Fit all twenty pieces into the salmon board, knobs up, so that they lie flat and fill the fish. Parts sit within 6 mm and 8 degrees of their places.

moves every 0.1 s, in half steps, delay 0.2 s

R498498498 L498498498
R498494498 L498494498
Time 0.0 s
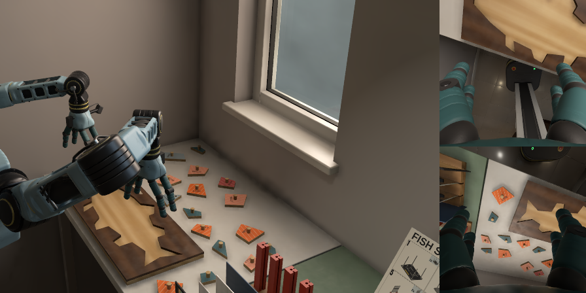C526 R463688548500600500421500562112t519434631i519566631m481566631r481434631e453621472 L397698640500600500579500438112t519566631i519434631m481434631r481566631e322658635

R498484498e500484504 L498484498e502486500
R498468500e500468504 L498468500e502470500
R498450500e500452504 L498450500e502454500
R496434498e498444502 L496436500e504444500
R496434498e498442502 L496434498e502442500
R496438498e500442502 L496438498e502444500
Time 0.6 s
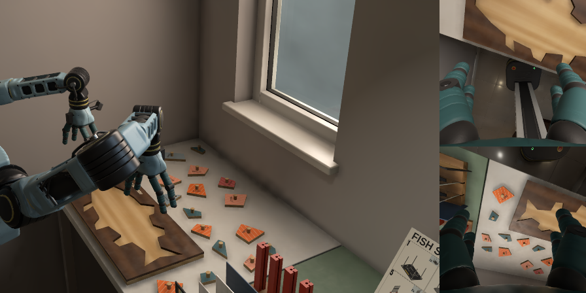C526 R463683548500600500421500562112t519434631i519566631m481566631r481434631e453616472 L397693640500600500579500438112t519566631i519434631m481434631r481566631e322652635

R498444498e502442504 L498444498e502444500
R498442500e502440504 L498442500e502442500
R498440500e500440504 L498440500e502440500
R498442498e500442504 L498442498e502444500
R496444498e500444504 L496446498e502446500
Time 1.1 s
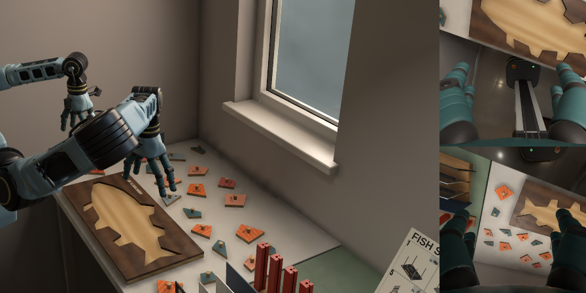C526 R463671548500600500421500562112t519434631i519566631m481566631r481434631e453604472 L397681640500600500579500438112t519566631i519434631m481434631r481566631e322640635

R496446498e502444504 L496446498e502446500
R496448498e502444504 L498448500e502446500
R498456498e504446504 L498456500e500450500
R498472498 L498472498
hold
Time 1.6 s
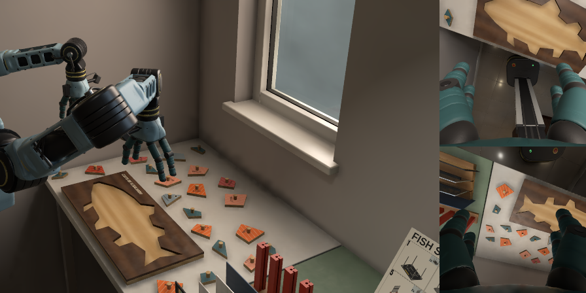C526 R462660548500600500421500562112t519434631i519566631m481566631r481434631e453593472 L397670640500600500579500438112t519566631i519434631m481434631r481566631e322630635

hold
R498496500
hold
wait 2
B500500497
B500500486
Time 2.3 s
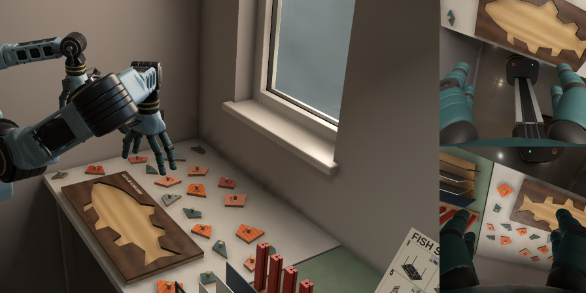C526 R463658548500600500421500562112t519434631i519566631m481566631r481434631e453591472 L397668640500600500579500438112t519566631i519434631m481434631r481566631e322627635

B500500470
B500500453
B500500440
B500500432
B500500432
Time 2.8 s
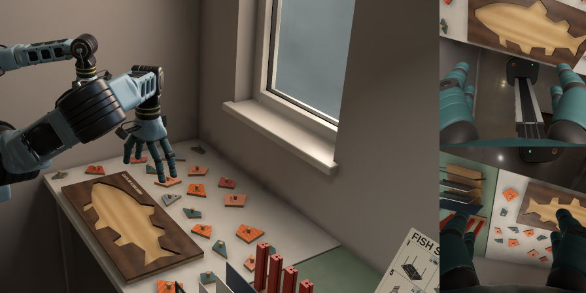C526 R465658534500600500429500571112t519434631i519566631m481566631r481434631e447591460 L412668633500600500571500429112t519566631i519434631m481434631r481566631e336627637

B500500437
L496498502 B500500448
B500500463
B500500482
hold
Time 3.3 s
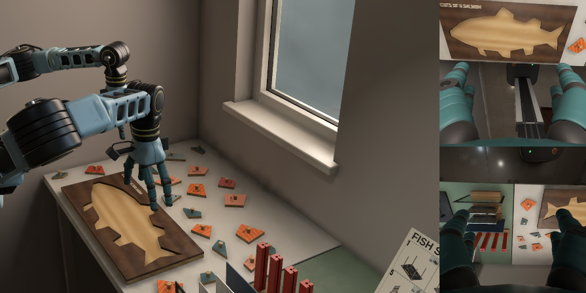C526 R466658508500600500445499583112t519434631i519566631m481566631r481434631e433591440 L434668617500600500555500416112t519566631i519434631m481434631r481566631e361627636

hold
hold
hold
hold
hold
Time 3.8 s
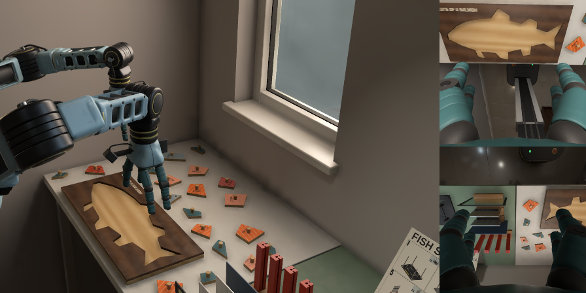C526 R466658508500600500446500584112t519434631i519566631m481566631r481434631e433591439 L434668617500600500554500416112t519566631i519434631m481434631r481566631e362627636

L498502496498500500500
L500508484490500498500
L504518464478502494500
L509528436464502490500
L513534408448502487500
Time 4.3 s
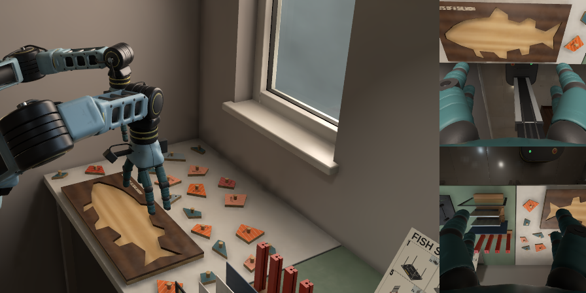C526 R466658508500600500446500584112t519434631i519566631m481566631r481434631e433591439 L435669614501600496554496416112t519566631i519434631m481434631r481566631e362628636

L515534382430498485500
L516526362412492483500
L518506352396484481500
L522480352382472481500
L526452370370460486500e454608493
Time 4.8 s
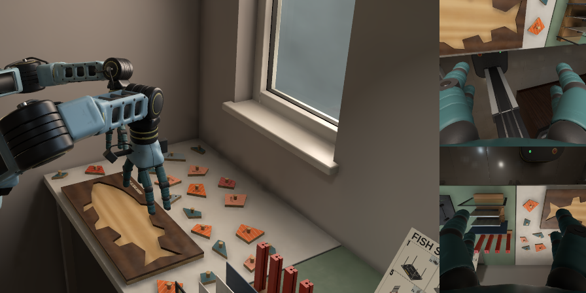C526 R466658508500600500446500584112t519434631i519566631m481566631r481434631e433591439 L439674591511587452553454429112t519566631i519434631m481434631r481566631e360641636

L533426400360444492500e442614487
L541412443352430500500e430618479
L550414493350416512500
L557432541348406526500
L557458581350400538500
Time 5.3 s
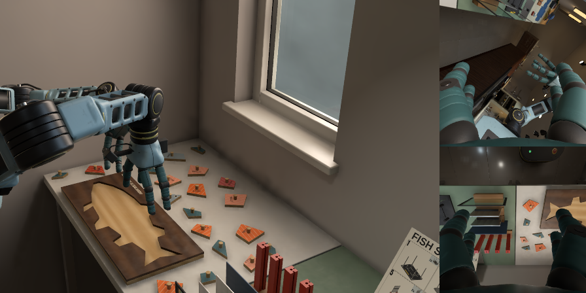C526 R466658508500600500446500584112t519434631i519566631m481566631r481434631e433591439 L447660570543518411561422513112t519566631i519434631m481434631r481566631e349662634

L553490613355396548500
L544524639357394554500
L526560662359394558500
L500602676361392562500
L466644678363392568500
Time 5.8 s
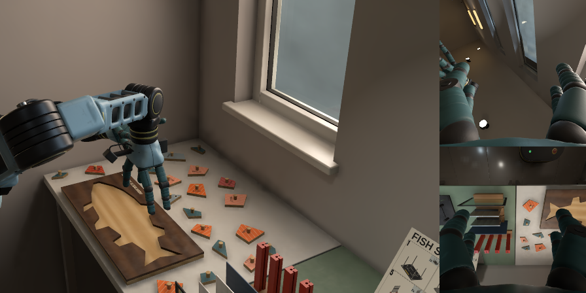C526 R466658508500600500446500584112t519434631i519566631m481566631r481434631e433591440 L459656592591474469532496595112t519566631i519434631m481434631r481566631e334682622

L426684663365394572500
L386716633369398576500e451558379
L347734594373402578500e451548377
L317734548381408579500e453536379
L296720506389414581500e455524383
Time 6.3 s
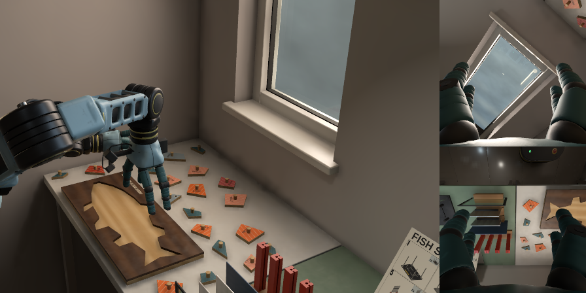C526 R466658508500600500446500584112t519434631i519566631m481566631r481434631e433591440 L446691624588526539455570556112t519566631i519434631m481434631r481566631e322695601

L286696469397422579500e459514390
L287664441407430577500e463506400
L295632422417440573500e467500412
L313598416427448567500e473496424
L335570416437458559500e477494436
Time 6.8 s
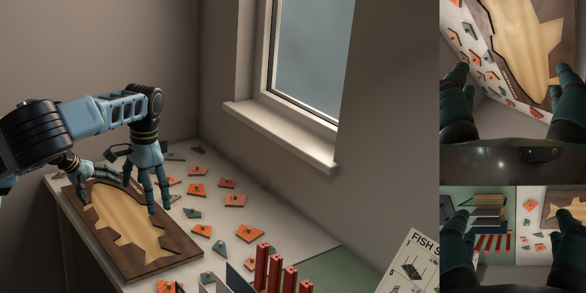C526 R466658508500600500446500584112t519434631i519566631m481566631r481434631e433591440 L405730620538587532414546477112t519566631i519434631m481434631r481566631e313698580

L363546424449466549500e483494448
L391528437460474540500
L423516455472482528500
L454508473482488518500
L476504484
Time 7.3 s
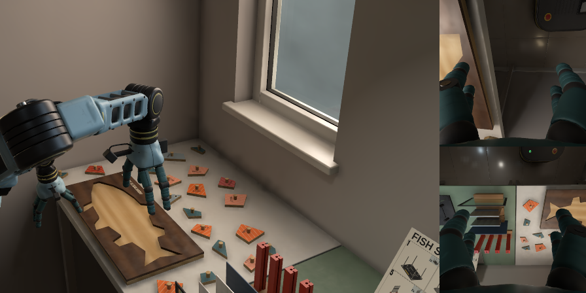C526 R466658508500600500446500584112t519434631i519566631m481566631r481434631e433591440 L378740605505600504415506448112t519566631i519434631m481434631r481566631e308696569

hold
L494500498
hold
hold
hold
hold
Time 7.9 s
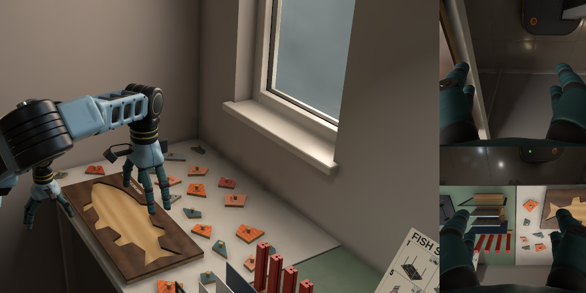C526 R466658508500600500446500584112t519434631i519566631m481566631r481434631e433591440 L376741603500600500416500445112t519566631i519434631m481434631r481566631e308696568

hold
L496498500
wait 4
B502501500
B509506500
B519513500
B529520500
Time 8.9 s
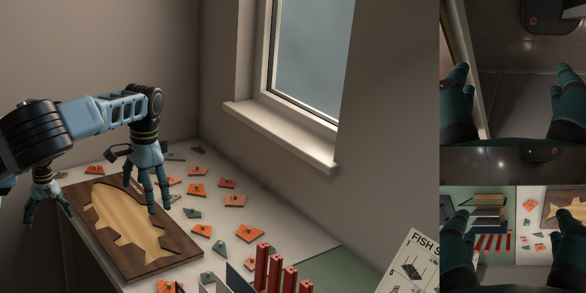C526 R466658508500600500446500584112t519434631i519566631m481566631r481434631e434591441 L375740603500600500416500445112t519566631i519434631m481434631r481566631e308696570

B539527500
B547532501
B552536501
B555538501
B556539500
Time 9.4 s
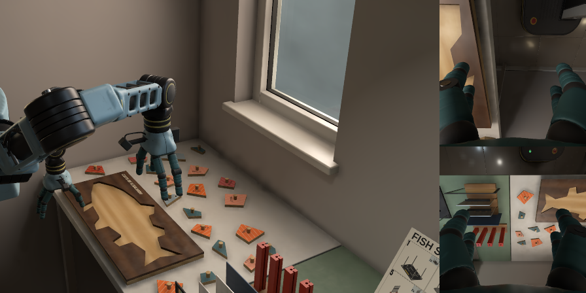C526 R474658529500600500446500584112t519434631i519566631m481566631r481434631e443591464 L384740624500600500416500445112t519566631i519434631m481434631r481566631e318696592

B554537500
L496500500 B550535500
B545531501
B538526500
B529519500
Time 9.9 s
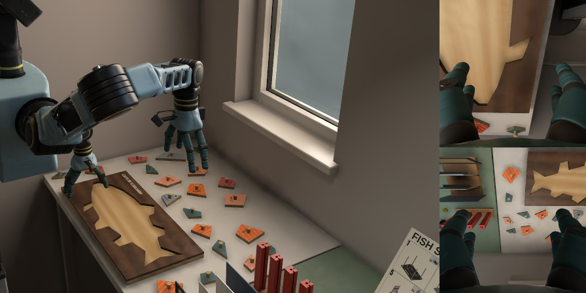C526 R488658560500600500445500584112t519434631i519566631m481566631r481434631e455591494 L397741655500600500416500445112t519566631i519434631m481434631r481566631e330696622

B518512500
hold
hold
hold
hold
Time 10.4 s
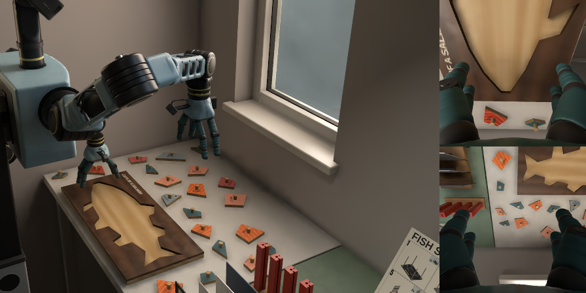C526 R492658573500600500445500584112t519434631i519566631m481566631r481434631e459591503 L401741667500600500416500445112t519566631i519434631m481434631r481566631e333696631

hold
hold
hold
hold
hold
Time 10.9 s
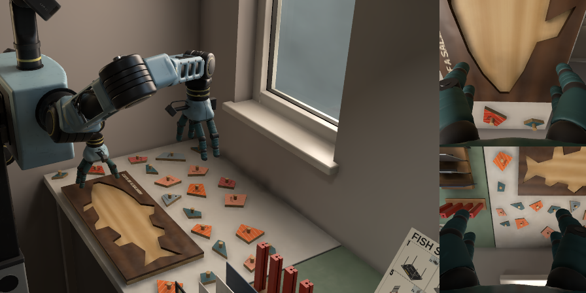C526 R493658572500600500445500584112t519434631i519566631m481566631r481434631e459591504 L401741667500600500416500445112t519566631i519434631m481434631r481566631e334696632

hold
hold
hold
hold
R494502502502500502500
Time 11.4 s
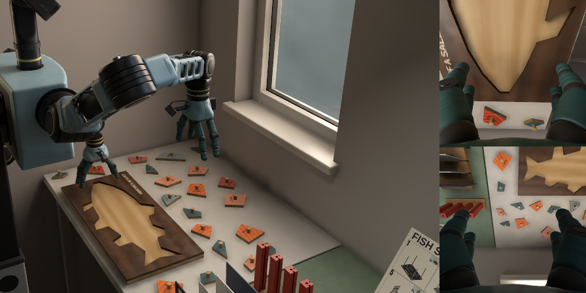C526 R492658571500600500445500584112t519434631i519566631m481566631r481434631e459591504 L401740666500600500416500445112t519566631i519434631m481434631r481566631e334696632

R492508508508496506500
R488518516518494512500
R484528530530490518500
R479538542542488521500e518558470
R475542552554486525500e518574462
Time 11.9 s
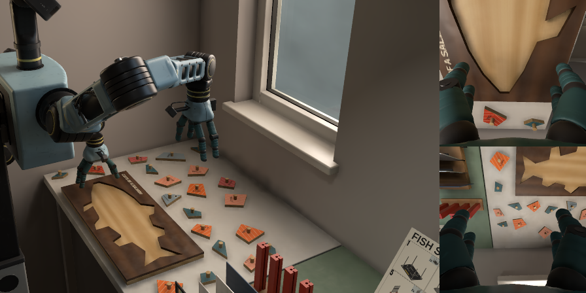C526 R491659573496600505444493582112t519434631i519566631m481566631r481434631e461594502 L401741667500600500416500445112t519566631i519434631m481434631r481566631e334696632

R469544562568488529500e515592456
R469540572580492531500e511612450
R473536578590498529500e505630450
R483528580598508527500
R497526578604522525500
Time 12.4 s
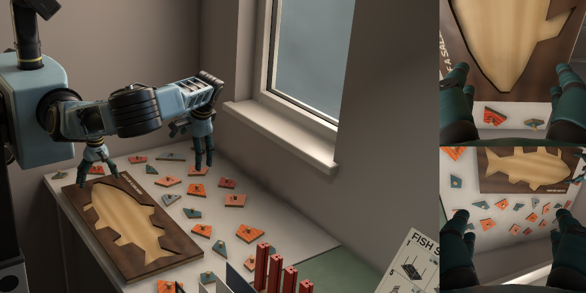C526 R486668585476587543443452566112t519434631i519566631m481566631r481434631e464611494 L401741667500600500416500445112t519566631i519434631m481434631r481566631e334696632

R517530568606540525500e457678455
R541558548600566527500e436686465
R562614517582594535500e408690473
R570696479555622547500e378686485
R555778441517640558500e356676502
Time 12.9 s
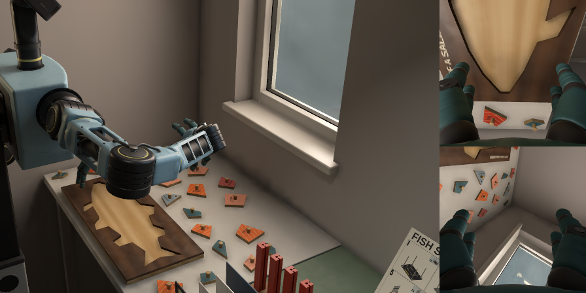C526 R488673600480535592466410527112t519434631i519566631m481566631r481434631e456644486 L401740666500600500416500445112t519566631i519434631m481434631r481566631e334696632

R523822420479640560500
R497810418449628559500e357642546
R487754434435608551500e379626569
R489686456431588547500e407612591
R496626476431572545500e433602607
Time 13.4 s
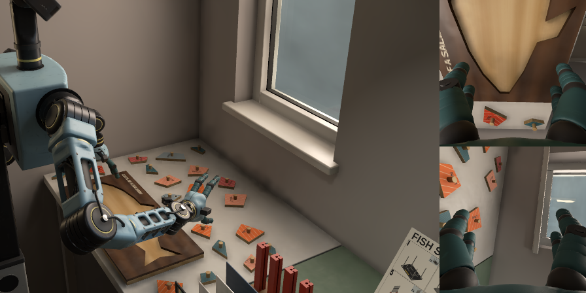C526 R500724589551536579522407528112t519434631i519566631m481566631r481434631e430675490 L401740666500600500416500445112t519566631i519434631m481434631r481566631e334696632

R494578492437558545500e453592621
R482558504441546551500t500491497e466586632
R468546516449536555500t500480494e474576640
R450534529457524559500t500470492e480562642
R430520541463516560500t501462489e484546636
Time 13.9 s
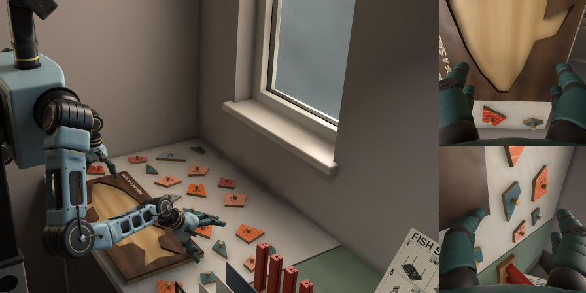C526 R499744584558576529563436544091t518459636i519566631m481566631r481434631e420693511 L400740667501600500416501445112t519566631i519434631m481434631r481566631e334696632

R417508549469506558500t502457487e488532626
R409494555477500556500t502458484e489522616
R417480553483496548500t502473486e491512600
R425462547489494544500t500505503e495504586
R434460539490492538500t500517509e499500572
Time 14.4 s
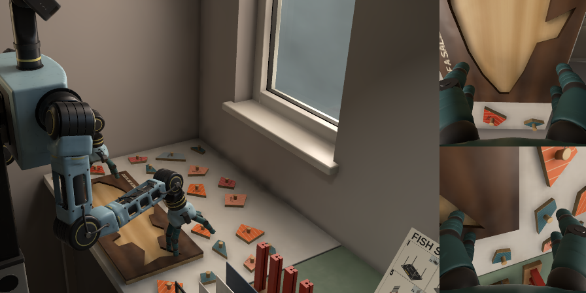C526 R485747591524597505584477549112t519418623i519566631m481566631r481434631e418699535 L401741667500600500416500445112t519566631i519434631m481434631r481566631e334696632

R448464529494492530500t500518510e501498558
R462472520496492522500t500510504e501498542
R478482512498496514500
R488490506
hold
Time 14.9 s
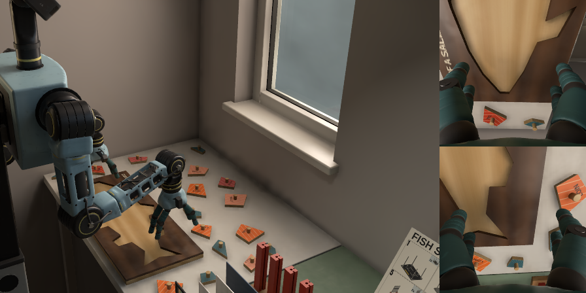C526 R473740597502600500584498554112t519433631i519566631m481566631r481434631e417699546 L401741667500600500416500445112t519566631i519434631m481434631r481566631e334696632

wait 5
R498498498
hold
hold
hold
R508520522500502500500t500512500i500489500m500489500r500510500 Lt500489500i500511500m500511500r500489500
R521536550500506500500t500513500i500488500m500488500r500512500 Lt500488500i500512500m500512500r500488500
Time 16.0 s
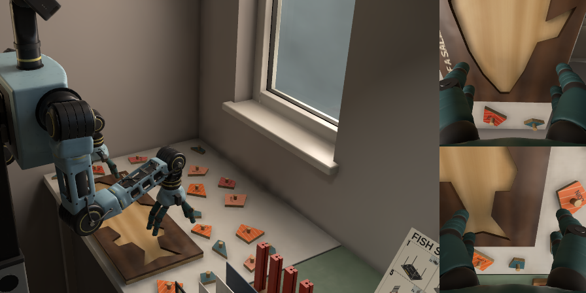C526 R472739598500600500584500554112t519433631i519566631m481566631r481434631e417699547 L401741667500600500416500445112t519566631i519434631m481434631r481566631e334696632

R537536590500510500500t500512500i500489500m500489500r500511500 Lt500489500i500511500m500511500r500489500
R547522623500516500500t500512500i500490499m500490499r500510499 Lt500489499i500510499m500510499r500490499
R556506645500518498500t500512500i500489499m500489499r500511499e593462601 Lt500489500i500511500m500511500r500489500
R558500653502518498500t500512500i500489500m500489500r500511500e607448599 Lt500489500i500511500m500511500r500489500
R554506635502516498500t500512500i500488500m500488500r500512500e599442589 Lt500488500i500512500m500512500r500488500
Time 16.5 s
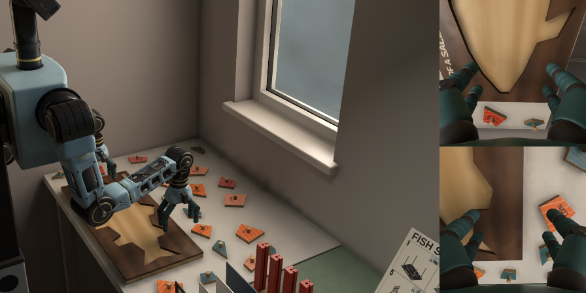C526 R479745615499600499588501548081t519453631i519550631m481550631r481450631e427696560 L401741667500600500416500445082t519548631i519450631m481450631r481550631e334696632

R547514609502514498500t500512500i500487500m500487500r500512500e577438581 Lt500488500i500511500m500511500r500489500
R533518578504512498500t500512500i500488500m500488500r500512500 Lt500488500i500511500m500511500r500489500
R521514552t500512500i500488500m500488500r500512500 Lt500488500i500512500m500512500r500488500
R510510530t500512500i500488500m500488500r500512500 Lt500488500i500512500m500512500r500488500
Rt500505500i500488500m500488500r500512500 Lt500489500i500512500m500512500r500488500
